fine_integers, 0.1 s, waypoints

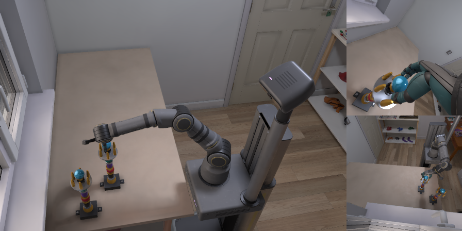R 541 -147 314, 0 -1 -100, -16 -99 1, 48, tips 12 9 105, 20 69 105, 5 69 106. Base. Camera 498 839 1453, -18 -69 -70, -98 20 5
54056,-14734,31419,31250,-2553,47,4792,1237,869,10477,2011,6928,10549,490,6913,10564,0,0,0

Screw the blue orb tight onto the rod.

54062,-14783,31357,31251,-2536,35,5060,1253,756,10474,2008,7006,10545,486,6993,10563,0,52,-1
